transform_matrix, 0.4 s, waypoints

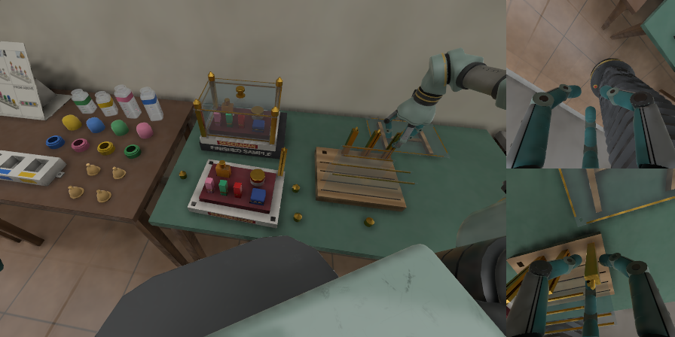R 421 -649 128, 0 0 -100, -96 -27 0, 31, tips 0 -24 146, 20 12 147, -21 12 147. L 299 344 273, 0 0 -100, 67 -74 0, 34, tips 0 25 146, 21 -13 147, -22 -13 147. Base. Camera 93 -26 635, 58 -21 -79, -34 -94 0
right matrix: 0.268 -0.963 0.002 0.421 -0.963 -0.268 0.000 -0.649 0.001 -0.002 -1.000 0.128; gripper: 0.031; thumb: 0.000 -0.024 0.146; index: 0.020 0.012 0.147; middle: -0.021 0.012 0.147
left matrix: 0.740 0.673 0.001 0.299 0.673 -0.740 -0.002 0.344 0.000 0.002 -1.000 0.273; gripper: 0.034; thumb: 0.000 0.025 0.146; index: 0.021 -0.013 0.147; middle: -0.022 -0.013 0.147
base: 0.000 0.000 0.000

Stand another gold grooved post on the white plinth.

right matrix: 0.268 -0.963 0.003 0.421 -0.963 -0.268 0.000 -0.649 0.001 -0.003 -1.000 0.127; gripper: 0.020; thumb: 0.000 -0.018 0.146; index: 0.015 0.009 0.147; middle: -0.016 0.009 0.147
base: 0.000 0.000 -0.001
